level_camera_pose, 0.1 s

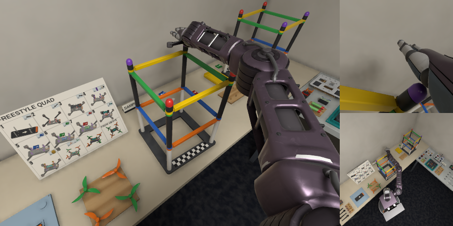R 46 341 702, -5 91 42, -11 -42 90, 24, tips 47 87 62, 22 120 81, 4 129 86, -15 121 82, -33 103 72. Base. Head -23 47. Camera 1481, 0 73 68, 100 0 0
R511585426495591542489458590024t500500500i500500500m500500500r500500500l500500500 B500500500 E500500

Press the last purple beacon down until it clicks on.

R511588426495591542489458590024t500500501i500500501m500499501r500499501 E500501
